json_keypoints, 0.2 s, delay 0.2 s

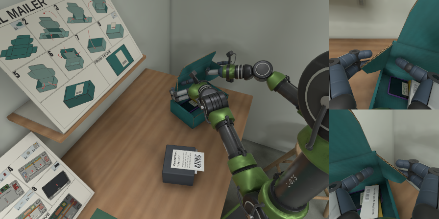R 642 -134 170, 93 -10 -36, -13 -99 -5, 45, tips 0 -30 129, 12 31 131, -12 32 130. L 624 91 169, 90 25 -35, 28 -96 4, 46, tips 0 31 129, 12 -31 131, -12 -31 131. Camera 62 541 740, 59 -41 -70, -58 -82 -1
{"right": {"points": [530.2, -122.3, 212.9, 645.7, -102.5, 171.5, 637.6, -166.4, 168.5], "thumb": [0.0, -30.4, 129.1], "index": [11.5, 30.9, 130.6], "middle": [-11.5, 31.6, 130.3]}, "left": {"points": [515.8, 60.7, 211.0, 633.2, 59.4, 170.0, 614.6, 122.2, 167.1], "thumb": [0.0, 31.4, 128.9], "index": [11.5, -31.2, 130.6], "middle": [-11.5, -31.4, 131.0]}}

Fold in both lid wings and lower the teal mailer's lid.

{"right": {"points": [516.6, -122.5, 210.0, 627.3, -84.1, 167.7, 629.8, -151.4, 166.7], "thumb": [0.0, -34.4, 130.1], "index": [11.5, 31.4, 130.2], "middle": [-11.5, 30.4, 129.3]}, "left": {"points": [501.8, 59.3, 208.0, 617.6, 40.3, 166.5, 609.4, 105.3, 165.6], "thumb": [0.0, 31.7, 129.6], "index": [11.5, -31.4, 130.4], "middle": [-11.5, -28.8, 128.9]}}
